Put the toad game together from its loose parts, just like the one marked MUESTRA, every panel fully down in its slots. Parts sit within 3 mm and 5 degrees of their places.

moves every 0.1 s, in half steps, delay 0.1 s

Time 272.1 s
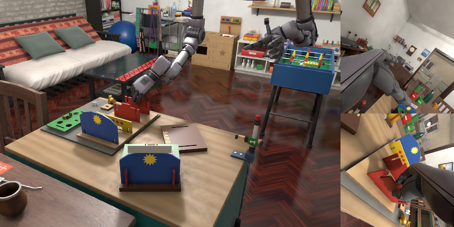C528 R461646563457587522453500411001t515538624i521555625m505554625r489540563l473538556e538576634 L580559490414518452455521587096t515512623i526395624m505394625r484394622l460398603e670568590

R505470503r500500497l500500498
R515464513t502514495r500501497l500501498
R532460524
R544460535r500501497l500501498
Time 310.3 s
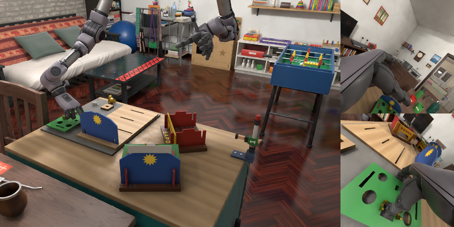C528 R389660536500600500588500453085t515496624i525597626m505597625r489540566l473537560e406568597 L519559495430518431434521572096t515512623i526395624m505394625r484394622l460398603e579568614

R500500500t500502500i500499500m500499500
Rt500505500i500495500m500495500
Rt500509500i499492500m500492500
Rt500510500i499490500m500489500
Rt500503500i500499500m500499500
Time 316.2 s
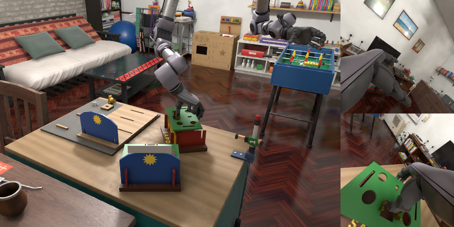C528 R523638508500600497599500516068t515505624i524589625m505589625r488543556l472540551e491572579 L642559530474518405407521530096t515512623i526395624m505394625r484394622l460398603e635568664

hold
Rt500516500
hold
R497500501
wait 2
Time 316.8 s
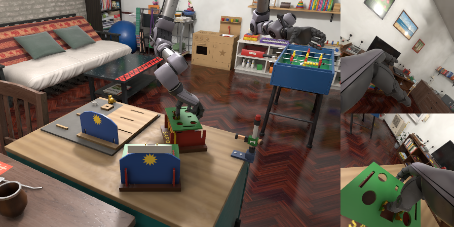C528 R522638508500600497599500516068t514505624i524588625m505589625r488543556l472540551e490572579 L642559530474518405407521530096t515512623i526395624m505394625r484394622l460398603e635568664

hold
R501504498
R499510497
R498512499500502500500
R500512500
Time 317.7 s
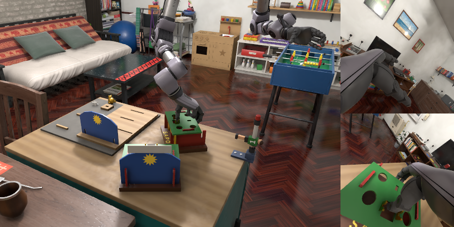C528 R522643507500600497599500515068t514505624i524588625m505589625r488543556l472540551e493572578 L642559530474518405407521530096t515512623i526395624m505394625r484394622l460398603e635568664

Rt502516499
hold
Rt502512500i500494500m500494499
Rt500504500i500498500m500498500
R500500500t499500500i500501500m500501500
Rt500499500
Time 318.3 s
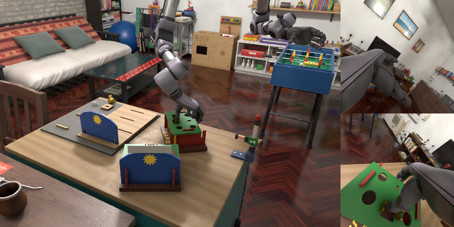C528 R522643507500600497599501515072t514503624i524590625m505591625r488543556l472540551e493572578 L642559530474518405407521530096t515512623i526395624m505394625r484394622l460398603e635568664

Ri500501500m500501500
Rt500499500i500501500m500501500
Rt500497500i500503500m500503500
Rt500493500i501506500m500506500r500499503l500499502
Rt500495500r500498506l501498505
Rt501497500r500497507l501498506
Rr500499506l500499505
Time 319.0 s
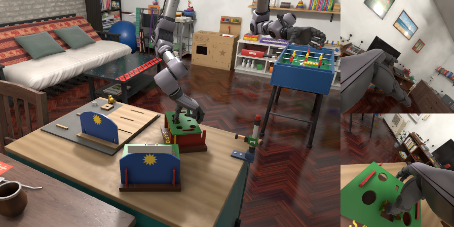C528 R522643507500600497599501515084t514497624i525596625m505596625r489541561l473538555e493572578 L642559530474518405407521530096t515512623i526395624m505394625r484394622l460398603e635568664

Rl500500504
R500496500t500503500i500497500m500498500r500500503
R500484500t500506500i499494500m500495500
R500472500t500509500i499491500m500491500
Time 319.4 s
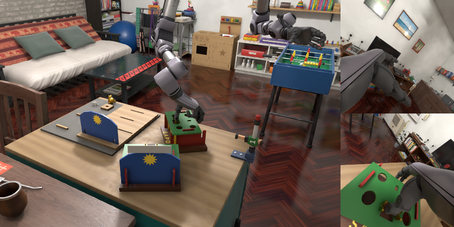C528 R522642507500600497599501515079t515500624i525593625m505594625r489540566l473538559e492572578 L642559530474518405407521530096t515512623i526395624m505394625r484394622l460398603e635568664

R498456499t500510500i499490500m500490500
R500446500t500511500i499489500m500489500
R500446500t500511500i499489500m500489500
R500454500500500500500t500511500i499489500m500489500
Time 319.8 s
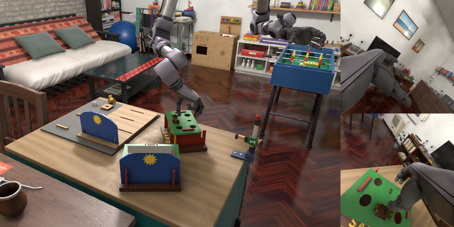C528 R522631507500600497599501515053t515513624i523580625m505581625r489540566l473538559e487571580 L642559530474518405407521530096t515512623i526395624m505394625r484394622l460398603e635568664

R500474500t500510500i499489500m500489500
Rt500508500i500495500m500495500
R500500500t500502500i500496500m500495500
R500500500t500503500
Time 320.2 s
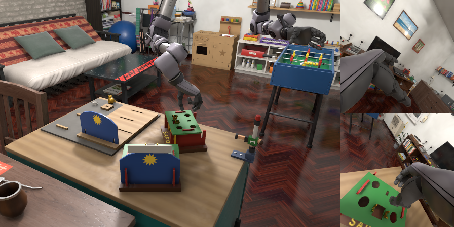C528 R522628507500600497599501515034t515522624i523570625m505571625r489540566l473538559e486570580 L642559530474518405407521530096t515512623i526395624m505394625r484394622l460398603e635568664

Ri500498500
Rt500501500 B500499499
Rt500502500i500499500m500499500 B496495492
Rt500501500i500501500m500500499 B489489480
Ri500501500m500501500 B480482465
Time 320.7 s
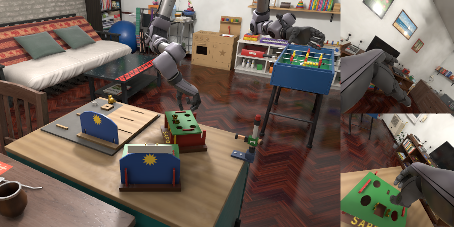C528 R519627508500600497599501514030t515524624i522569625m505569625r489540566l473538559e485570581 L639559529472518406407521532096t515512623i526395624m505394625r484394622l460398603e634568663

Rm500501500 B473475452
B467469441
B463466434
R499500502 B460464430
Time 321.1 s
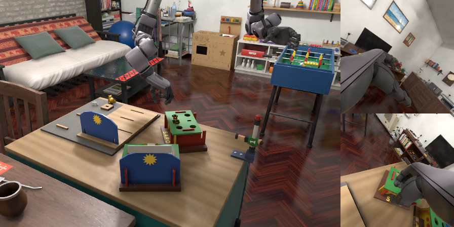C528 R488627526499600497600501498030t515525624i523570625m505570625r489540566l473538559e467570601 L609559528458518411413521545096t515512623i526395624m505394625r484394622l460398603e626568662

B459463428
B460464430
B463467435
B469472444
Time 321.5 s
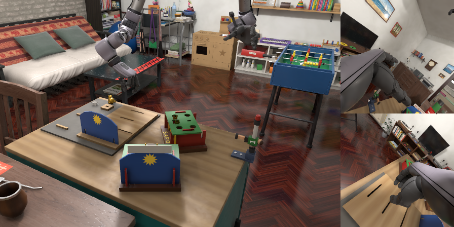C528 R449627560499600497597501477030t515525624i523570625m505570625r489540566l473538559e445570636 L568559535440518422425521563096t515512623i526395624m505394625r484394622l460398603e614568661

B476477455
B482483467
B489490480
hold
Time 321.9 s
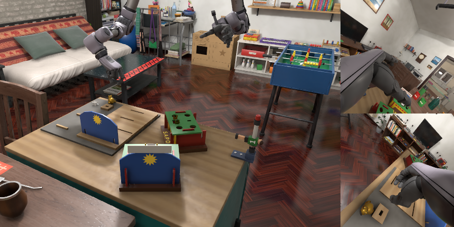C528 R430627583498600498593501464030t515525624i523570625m505570625r489540566l473538559e435570664 L545559543430518431434521572096t515512623i526395624m505394625r484394622l460398603e605568662

hold
hold
hold
hold
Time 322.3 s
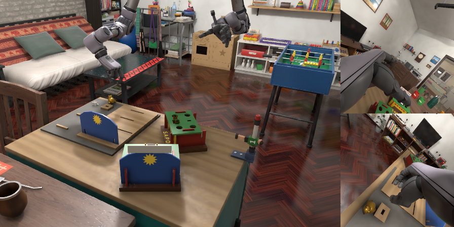C528 R431627582498600498593501464030t515525624i523570625m505570625r489540566l473538559e435570664 L546559543430518431434521572096t515512623i526395624m505394625r484394622l460398603e606568662

hold
R492504502500506500500
R483510503500514500500
R478514504500522500500
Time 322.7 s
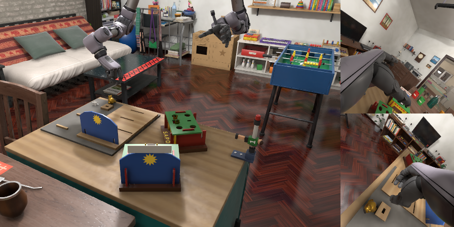C528 R429629583498600498591501460030t515525624i523570625m505570625r489540566l473538559e434570665 L545559543430518431434521572096t515512623i526395624m505394625r484394622l460398603e606568662

R477514501500528500500
R476514503498534499500
R475516505498536499500
R478516504500536500500
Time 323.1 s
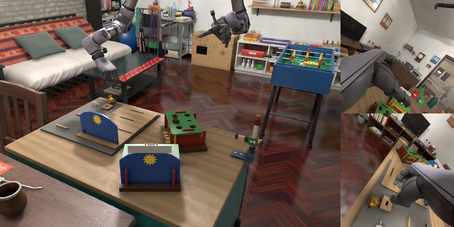C528 R424632584498600498579500439030t515525624i523570625m505570625r489540566l473538559e432568670 L545559543430518431434521572096t515512623i526395624m505394625r484394622l460398603e606568662

R479514503500536500500
R479512503500534500500
R478514504500536500500
R479514503498536499500
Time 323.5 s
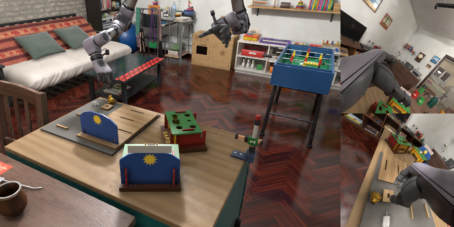C528 R419635584499600499559500419030t515525624i523570625m505570625r489540566l473538559e431567675 L545559543430518431434521572096t515512623i526395624m505394625r484394622l460398603e606568662

R481514504498534499500
R481514504500534500500
R482514502500536500500
R482512502500536500500
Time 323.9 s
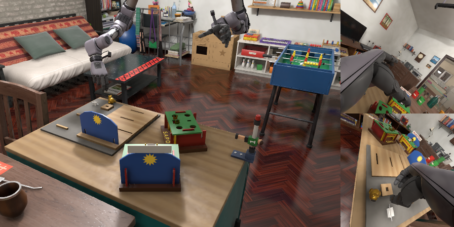C528 R414638585500600499535499406030t515525624i523570625m505570625r489540566l473538559e433567679 L545559543430518431434521572096t515512623i526395624m505394625r484394622l460398603e606568662

R482512502499534502500
R482514502499534502500
R481516504500536500500
R482516502500536500500
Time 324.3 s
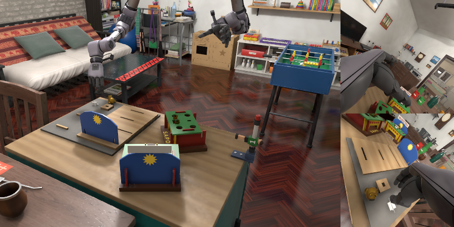C528 R410641585500600499509499400030t515525624i523570625m505570625r489540566l473538559e437569680 L545559543430518431434521572096t515512623i526395624m505394625r484394622l460398603e606568662

R482516502500536500500
R482518502500536500500
R481518504502534501500
R481518504502534501500
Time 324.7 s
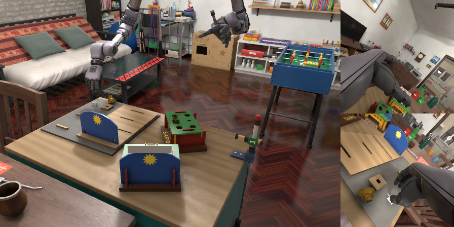C528 R406645586500600500482500402030t515525624i523570625m505570625r489540566l473538559e442571679 L545559543430518431434521572096t515512623i526395624m505394625r484394622l460398603e606568662

R480520501499534502500
R482522502499532502500
R486522503500528500500
R489524502500520500500
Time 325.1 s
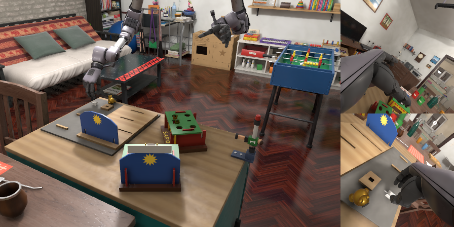C528 R402649586501600500459500409030t515525624i523570625m505570625r489540566l473538559e445572676 L545559543430518431434521572096t515512623i526395624m505394625r484394622l460398603e606568662

R490524500502512501500
R494514501502506501500
hold
hold
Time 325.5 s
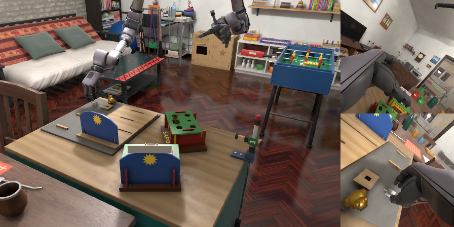C528 R400653587500600500453500412030t515525624i523570625m505570625r489540566l473538559e446573674 L545559543430518431434521572096t515512623i526395624m505394625r484394622l460398603e606568662

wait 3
R501502498
hold
R501500498
hold
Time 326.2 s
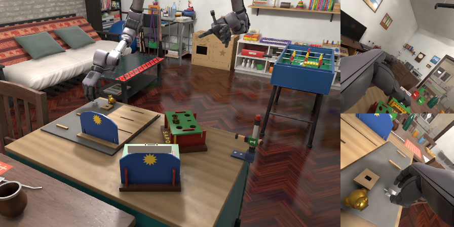C528 R401653586500600500453500412030t515525624i523570625m505570625r489540566l473538559e447573674 L545559543430518431434521572096t515512623i526395624m505394625r484394622l460398603e606568662

hold
R500518500
R498536499497500501500
R499538497
R500530500
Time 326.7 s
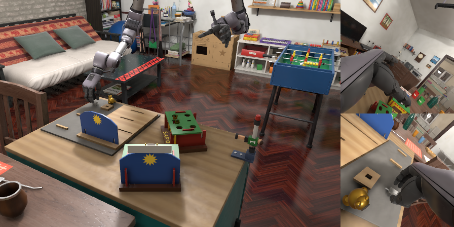C528 R401658586500600499453499411030t515525624i523570625m505570625r489540566l473538559e448574670 L545559543430518431434521572096t515512623i526395624m505394625r484394622l460398603e606568662

R500516500
hold
hold
Rt500502500i500499500m500499500
Rt500505500i500495500m500495500
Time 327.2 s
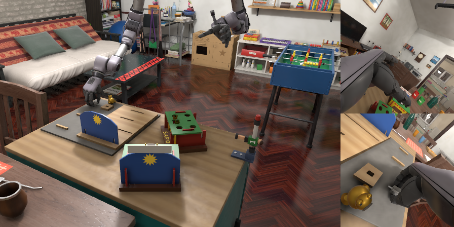C528 R401661586500600499453499412030t515525624i523570625m505570625r489540566l473538559e448574669 L545559543430518431434521572096t515512623i526395624m505394625r484394622l460398603e606568662

hold
Rt500505500i500495500m500495500
Rt500504500i500495500m500495500
Rt500504500i500495500m500495500
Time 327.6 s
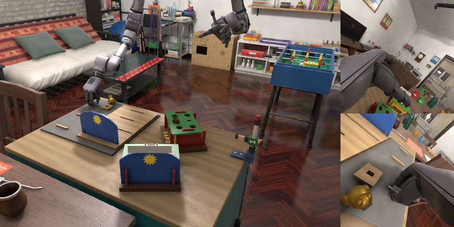C528 R401661586500600499453499412019t515530624i522564625m505564625r489540566l473538559e448574669 L545559543430518431434521572096t515512623i526395624m505394625r484394622l460398603e606568662

Rt500504500i500495500m500495500
Rt500504500i500495500m500495500
Rt500504500i500495500m500495500
Rt500501500i500499500m500499500
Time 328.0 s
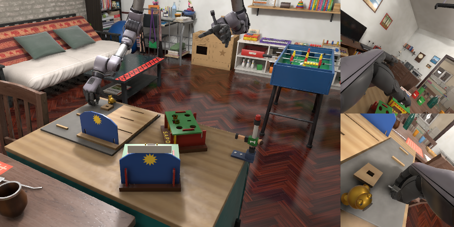C528 R401660586500600499453499412010t515534625i521559626m505558626r489540566l473538559e448574669 L545559543430518431434521572096t515512623i526395624m505394625r484394622l460398603e606568662

Rt500505498i500498499m500499499r500500499
Rt501510497i500496498m500497498r500500497l500500497
hold
R500492500i500495498m500496498r500500497
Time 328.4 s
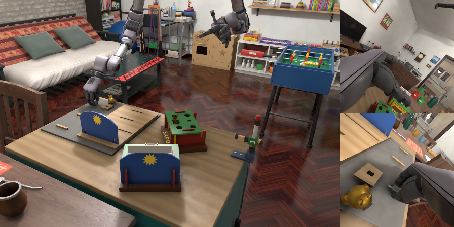C528 R401661586500600499453499412008t515535624i521559625m505558625r489540564l473538557e448574669 L545559543430518431434521572096t515512623i526395624m505394625r484394622l460398603e606568662

R500484500r500500497l500500498
R498472499m500495498l500500498
R498460499r500500497l500500498
R500444500
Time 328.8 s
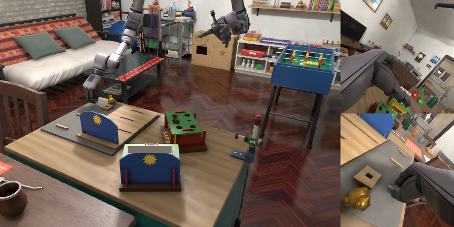C528 R400654586500600499453499412008t515535624i521558625m505558625r489540561l473538555e447573673 L545559543430518431434521572096t515512623i526395624m505394625r484394622l460398603e606568662

R502434501r500501497l500501498
R500430500
R498428499
R500440500r500501498l500501498
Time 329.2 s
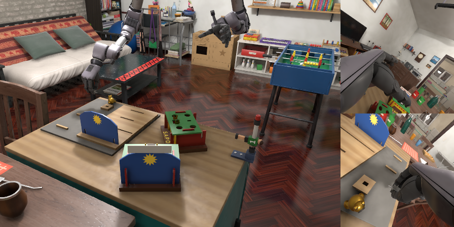C528 R401641586500600499453499412008t515535624i521558625m505558625r488541558l473539553e445572679 L545559543430518431434521572096t515512623i526395624m505394625r484394622l460398603e606568662

R500456500
R500476500
hold
hold
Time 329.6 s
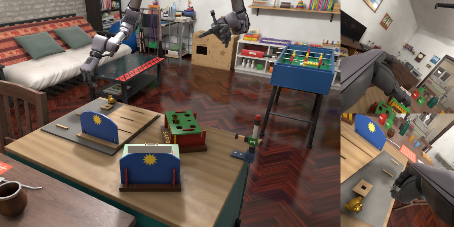C528 R400633586500600499453499412008t515535624i521558625m505558625r488542556l472540551e441570683 L545559543430518431434521572096t515512623i526395624m505394625r484394622l460398603e606568662

hold
R512506508500494500500t501506498i500497499m500497498r500501500
R526512518500488500500t500502500i500499500m500499500
R535518526500482500500t500499500i500501500m500501500r500499500
R539518529500474500500r500499500
